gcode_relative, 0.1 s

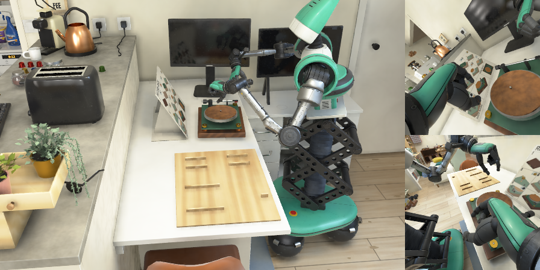R 402 -93 182, -62 30 -72, 40 92 3, 26, tips 15 18 124, 15 76 125, 6 43 74, -10 40 66, -21 39 60. L 530 141 216, 37 -28 -89, -66 60 -46, 23, tips 15 -21 124, 15 -73 126, 6 -43 74, -10 -40 66, -21 -39 59. Base. Camera 199 1944 1034, 19 -85 -49, -98 -21 -2

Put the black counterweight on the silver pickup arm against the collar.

T1 G91 G1 X0.0 Y0.0 Z0.0 A0.0 B0.0 C0.0 S25.7
T2 G91 G1 X-3.9 Y8.5 Z1.9 A-1.2 B1.3 C0.9 S23.0
